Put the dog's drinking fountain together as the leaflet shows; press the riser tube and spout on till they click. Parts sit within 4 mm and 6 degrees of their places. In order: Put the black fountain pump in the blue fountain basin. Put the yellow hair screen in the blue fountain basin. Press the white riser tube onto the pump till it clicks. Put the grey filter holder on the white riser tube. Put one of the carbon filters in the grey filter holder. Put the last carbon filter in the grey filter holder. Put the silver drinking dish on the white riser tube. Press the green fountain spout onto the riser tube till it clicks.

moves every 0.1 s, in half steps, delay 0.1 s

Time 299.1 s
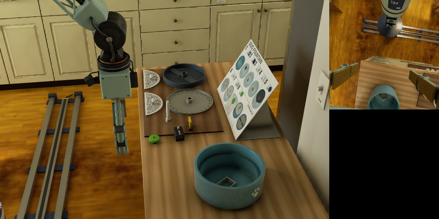C533 R463687509500600500490500599176e380518505

hold
B500503500
B500510500
B500519500
B501529500
B501538500
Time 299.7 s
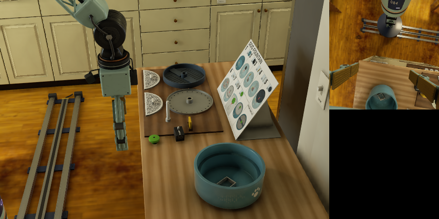C533 R462687515500600500490500599176e380518509

B500546500
B501552500
B502557499
B501560499
B500563500
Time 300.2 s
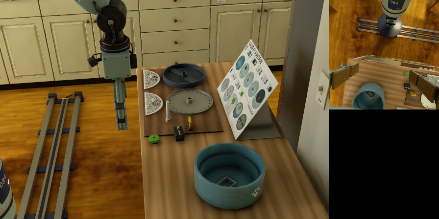C533 R460687542500600500490500599176e378518535

B501564500
B502563500
B501561499
B500558499
B501552500
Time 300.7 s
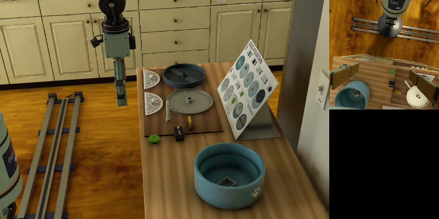C533 R457687576500600500490500599176e375518569

B501546500
B500539500
B500530500
B501521500
B501511500
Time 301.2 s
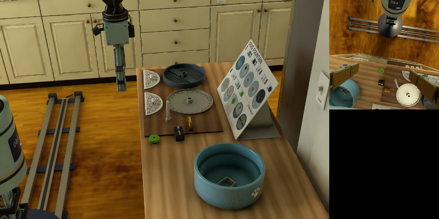C533 R455687598500600499490501599176e372518593

hold
hold
hold
hold
hold
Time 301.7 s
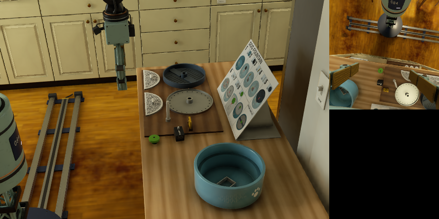C533 R455687599500600500490500599176e373518595

R513510499500500500460
R527524499500498500460
R548540501500496500460
R562552501500496500460
R574560502500496500460
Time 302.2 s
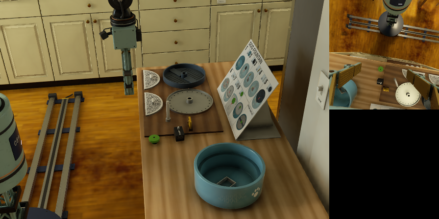C533 R464695599499600500488500599149e385523596

R577566501501496498460
R577566501499496496460
R579566499499496496460
R581566502499496496466
R579566501501496496500
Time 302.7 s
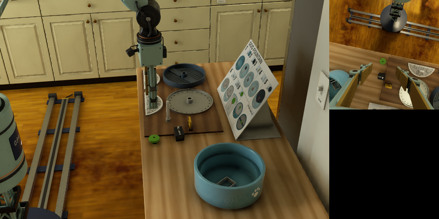C533 R484711599498600500484500599084e406536596

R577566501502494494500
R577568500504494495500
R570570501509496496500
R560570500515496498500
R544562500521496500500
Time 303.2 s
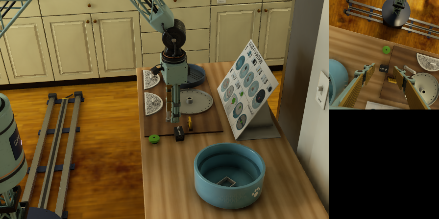C533 R504730599496600504480495598071e428554595

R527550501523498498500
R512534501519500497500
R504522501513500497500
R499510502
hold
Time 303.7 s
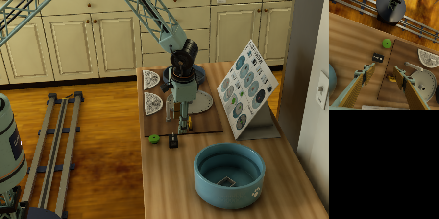C533 R509740600494598519478480596071e438566587

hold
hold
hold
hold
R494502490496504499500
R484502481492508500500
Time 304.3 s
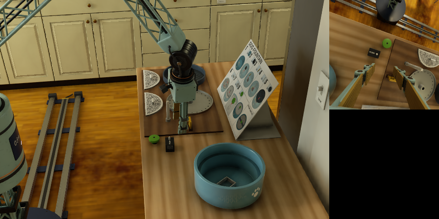C533 R509740600495598519478480596071e438566587

R471502469486514498500
R466504459480518499500
R464506459480516499500
R470504465482514497500
R476502475486512498500
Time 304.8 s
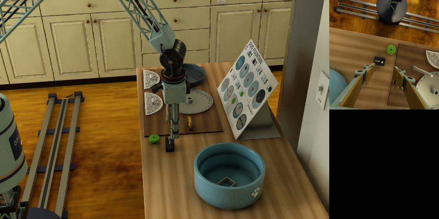C533 R501742590499600506492494599071e433560588

R484502483489508501500
hold
R499500498496500501500
hold
hold
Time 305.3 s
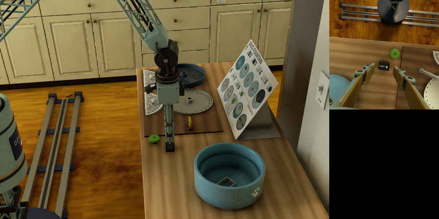C533 R498742587500600501497499600071e432559589

R500516500
R500532500
R500546500
R500548500500498500500
R500538500
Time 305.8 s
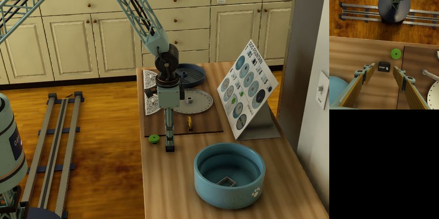C533 R498748587500600500497500600071e436563589

R500528500
hold
R500504500
hold
R500500500500500500460
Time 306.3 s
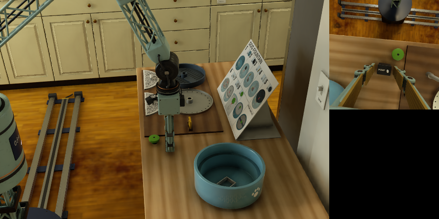C533 R498754587500600500496500600071e439567589

R500500500500500500460
R500500500500500500460
hold
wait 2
R500500500500500500460
R500500500500500500460
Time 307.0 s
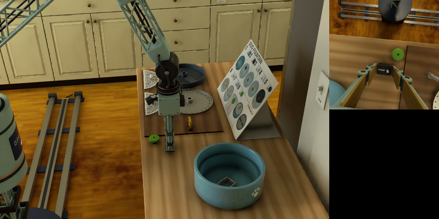C533 R498754587500600500496500600051e439567589

R500500500500500500490
R500500500500500500490
R500500500500500500490
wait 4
R500482500500504500500
R501462498500508500500
R507434491500516500500
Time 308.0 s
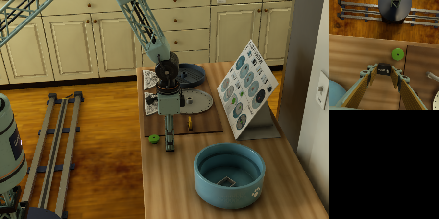C533 R498752587500600500498500600048e437565589

R518418480500524500500
R532416461499528502500
R546424446499530502500
R560442432501532502500
R567456423500530500500
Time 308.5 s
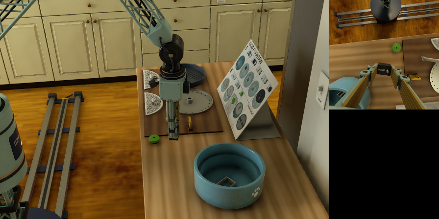C533 R506731577500600500522500598048e430557582

R571474418498528499500
R571480416499528498500
R574484415499526498500
R574486415497526497500
R573486416497526497500
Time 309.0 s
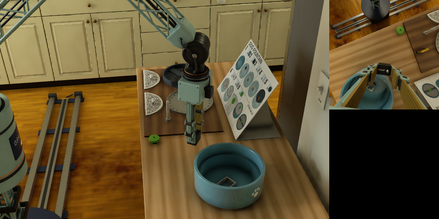C533 R523724557498600501545500589048e435564572

R571486416497526495500
R569492415497526495500
R568502421497526495500
R556514434497524497500
R542522452497522497500
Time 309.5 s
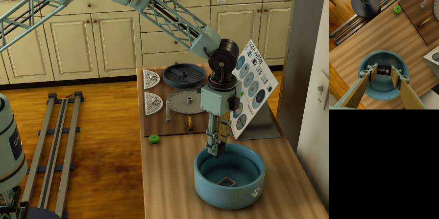C533 R542721535498600501566500575048e444579559

R524526473497516495500
R509526490497508495500
R501516498
R500504500
hold
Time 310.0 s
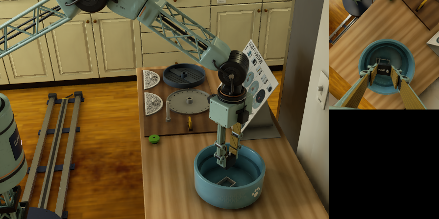C533 R548727528500600500575500567048e448587556

hold
hold
hold
R500514500
R500532500
R500552500
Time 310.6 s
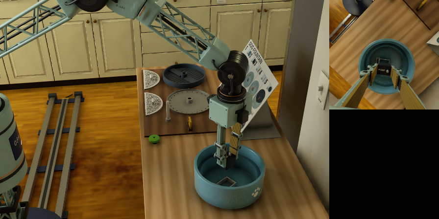C533 R548728528500600500574500567048e448587556

R500562500
R500562500
R500554500
R498542499
R500532500
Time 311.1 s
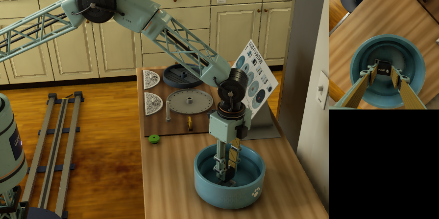C533 R548745528500600500574500567048e453597554

R500522500
R500514500
R500514500
R500514500
R500514500
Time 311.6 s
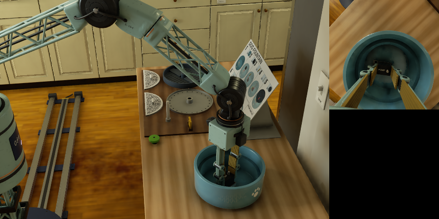C533 R548750528500600500574500567048e454599554

R500512500
R500506500
hold
hold
R500500500500500500519
hold
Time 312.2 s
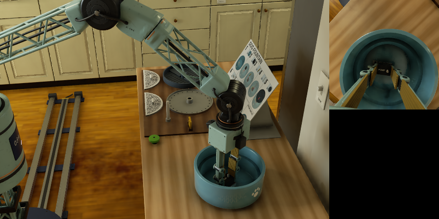C533 R548752528500600500574500567048e455600554

hold
hold
hold
hold
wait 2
R500484500
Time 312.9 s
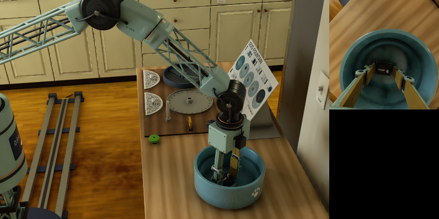C533 R548752528500600500574500567068e455600554

R499464502
R495436511500498500500
R492422523500494500500
R488416542499488502500
R480428563499482502497
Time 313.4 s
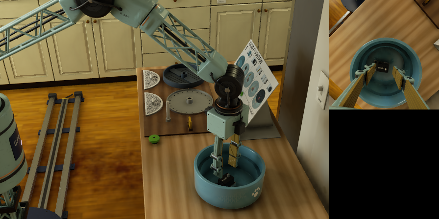C533 R546735533501600500571499570068e449588558

R475450582501476502500
R469470595501472502500
R470490600501470502500
R470502602501470504500
R468504601501470504500
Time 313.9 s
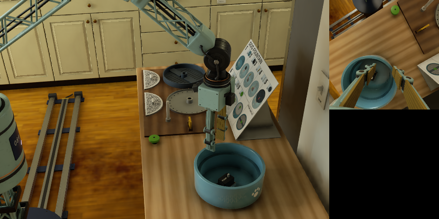C533 R540728556501600499553500585065e444576570

R470508602501470502500
R468506601503470503500
R470508600503470503500
R470508600501470502500
R468506601502472501500
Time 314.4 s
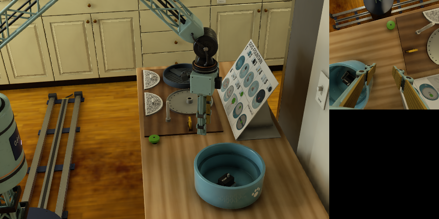C533 R530730586500600499524501597065e440569589

R468508601502470501500
R468512599503470503500
R472518594503470503500
R475522584501470502500
R479528569502474501500
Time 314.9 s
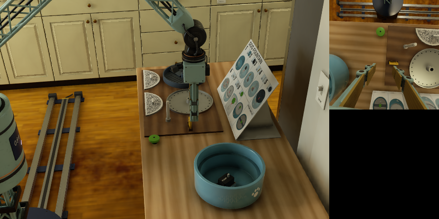C533 R522734612500600499495501600065e438567605

R484532550504478501500
R491532525504486501500
R498526508502492501500
R499514502
hold
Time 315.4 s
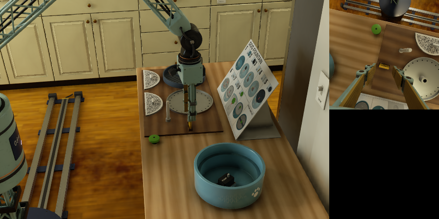C533 R520741619500600499483501598065e440570609

hold
hold
R500512500502506501500
R500522500502510501500
R502536499500514500500
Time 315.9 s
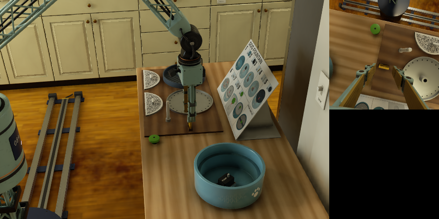C533 R520743619500600500486500599065e441570609

R501540498500514500500
R500534500
R500524500
hold
hold
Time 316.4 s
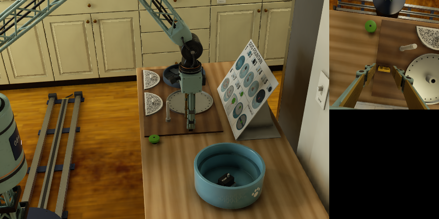C533 R520751619499600500493500600065e445576609

R500500500
R500500500500502500460
R500502500500502500460
R500500500500500500460
R500500500500500500460
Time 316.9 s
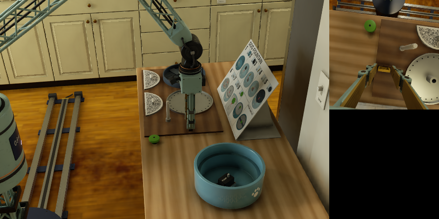C533 R520751619500600500493500600050e445576609

R500500500500500500460
R500500500500500500490
R500500500500500500490
R500500500500500500490
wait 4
R500484500
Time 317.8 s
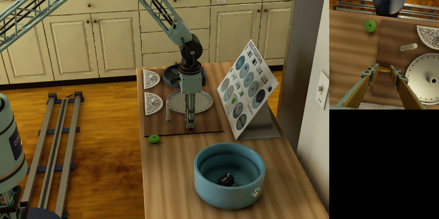C533 R520751619499600500493500600042e445576609

R500466500500498500500
R501446498500494500500
R503434490500492500500
R506422472499486502500
R511418451499482502500
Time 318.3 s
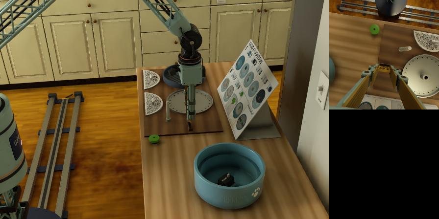C533 R520738617501600500488500599042e440569608

R516432428499482502500
R518452412499482502500
R521474402499482502500
R522486398499484502500
R523494396498486499500
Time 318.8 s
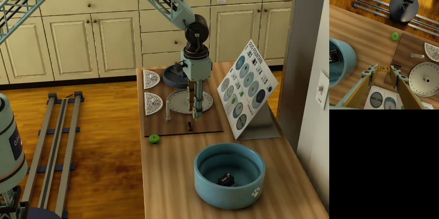C533 R525724596499600501471499596042e435562596

R523498396498486499500
R523500396499486498500
R523502396496486499500
R521500396496486499500
R522500398496486499500
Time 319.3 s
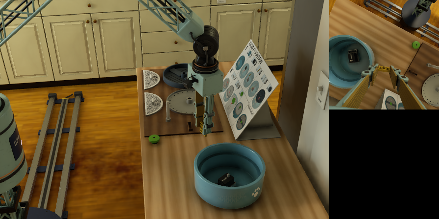C533 R531723567499600501458499591042e438567579

R522500398499486498500
R522500398499486498500
R523504396497484497500
R522510398496484499500
R520524406496484499500
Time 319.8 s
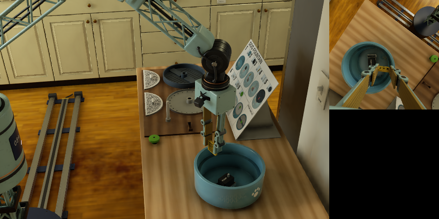C533 R537724539499600501445499583042e441574563

R517536416499484498500
R513548437497486497500
R508552463497488497500
R504542485497492497500
R501530496
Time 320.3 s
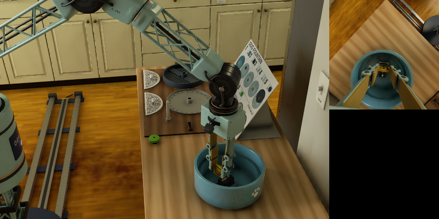C533 R541736521499600501434499575042e447587551

R499514502
hold
hold
hold
R502514501
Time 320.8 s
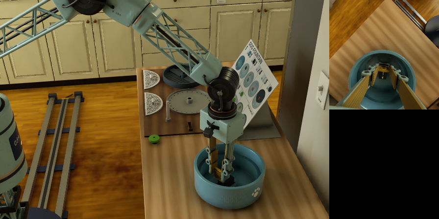C533 R541737522500600500434500575042e447587551

R502528501
R500536500
R498534499
R500528500
R502524501
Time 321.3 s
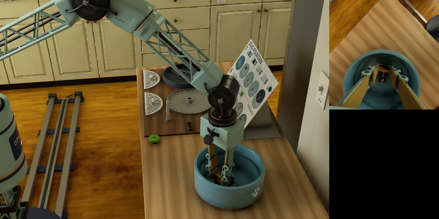C533 R541745522500600500434500575042e449591550

R500518500
R500514500
R500514500
R500514500
R499516502
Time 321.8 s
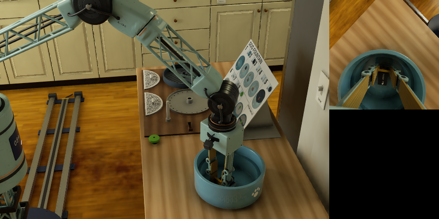C533 R541750522499600500434500575042e451595550

R499512502
R500506500
hold
hold
R500502500500500500519
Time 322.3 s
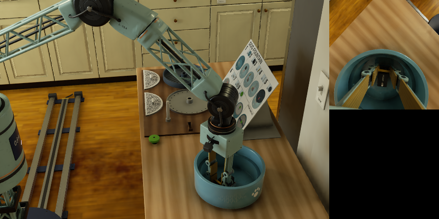C533 R541751522500600500434500575042e451595550

hold
hold
hold
hold
hold
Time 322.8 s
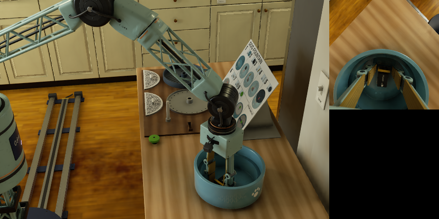C533 R541752522500600500434500575061e451596550

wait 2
R500482500
R499462502
R495436509
R492422521
R485414539
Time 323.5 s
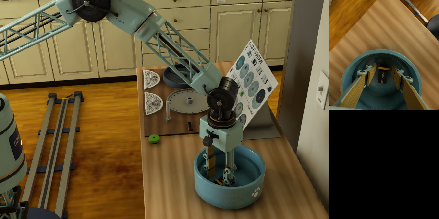C533 R540744522500600500434500575062e449590551

R478420558499500502474
R471438575
R465456588
R462474593
R461486597
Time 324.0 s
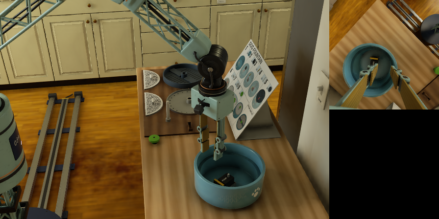C533 R534725539501600499434502575043e439572562

R462492599
R460494599
R462494599
R460494599
R462494599
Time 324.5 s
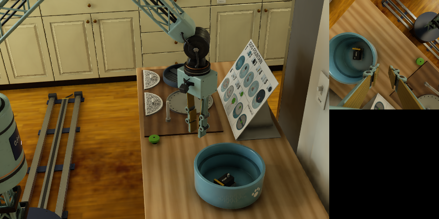C533 R523722566501600499434502575036e433561578

R460494599
R462494599
R460494599
R460494599
R462494599
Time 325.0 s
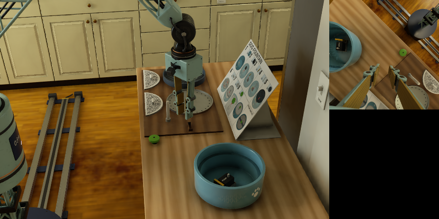C533 R513720593501600498434502575035e427554594

R460496599
R462498599
R463502598
R464510592
R469520574
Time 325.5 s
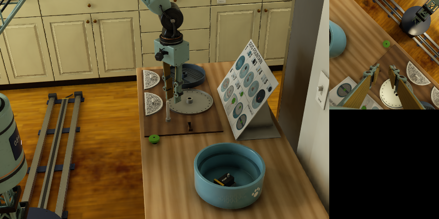C533 R502719620501600498434502575036e421549609

R478526558
R487530534
R494526513
R499514502
hold
